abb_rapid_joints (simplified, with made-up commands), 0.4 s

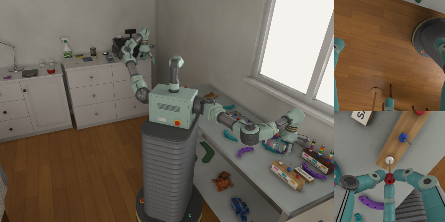R joints 88 137 -76 92 -134 128 -45, -31 -699 161, 0 0 -100, -70 71 0, 14, tips 0 -15 147, 14 8 147, -13 7 147. L joints 141 42 -127 61 -111 138 -131, 498 414 398, 0 0 -100, 0 -100 0, 142, tips 0 82 147, 71 -41 147, -71 -41 147. Torso joints 319. Base. Camera -1323 -427 1044, 82 29 -49, 34 -94 2
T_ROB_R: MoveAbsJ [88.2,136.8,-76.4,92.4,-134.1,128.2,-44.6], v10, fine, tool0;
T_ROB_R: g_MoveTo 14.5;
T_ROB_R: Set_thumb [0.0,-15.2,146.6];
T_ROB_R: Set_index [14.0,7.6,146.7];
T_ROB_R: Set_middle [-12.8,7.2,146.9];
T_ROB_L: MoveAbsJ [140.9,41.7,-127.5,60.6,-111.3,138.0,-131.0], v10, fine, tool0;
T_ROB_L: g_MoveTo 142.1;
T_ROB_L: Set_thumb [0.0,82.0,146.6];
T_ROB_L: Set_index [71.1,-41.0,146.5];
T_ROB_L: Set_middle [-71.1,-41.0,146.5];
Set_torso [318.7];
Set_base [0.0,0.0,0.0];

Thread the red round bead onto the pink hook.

T_ROB_R: MoveAbsJ [89.1,136.9,-77.4,92.7,-134.3,127.6,-44.2], v10, fine, tool0;
T_ROB_R: g_MoveTo 0.1;
T_ROB_R: Set_thumb [0.0,-12.1,145.3];
T_ROB_R: Set_index [9.0,5.3,144.5];
T_ROB_R: Set_middle [-8.3,5.1,145.0];
Set_base [-0.1,0.0,0.0];
